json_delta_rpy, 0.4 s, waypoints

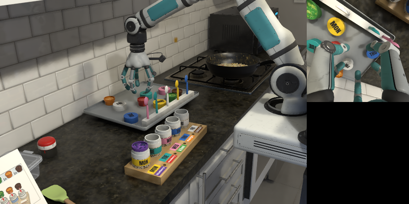R 630 58 148, 0 1 -100, 43 90 1, 74, tips 0 -45 146, 43 -14 147, 27 37 147, -26 36 147, -43 -14 147. Base. Camera -152 1090 616, 53 -76 -38, -83 -56 -4

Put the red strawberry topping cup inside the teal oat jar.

{"arm": {"position": {"x": 48.3, "y": -82.7, "z": -57.8}, "rotation": {"roll": -0.9, "pitch": -0.1, "yaw": -6.3}, "thumb": {"thumb_x": 0.0, "thumb_y": -0.4, "thumb_z": 0.0}, "index": {"index_x": 0.3, "index_y": -0.4, "index_z": 0.2}, "middle": {"middle_x": 0.2, "middle_y": 0.5, "middle_z": -0.1}, "ring": {"ring_x": -0.1, "ring_y": 0.0, "ring_z": -0.1}, "little": {"little_x": -0.7, "little_y": 0.2, "little_z": 0.2}}}
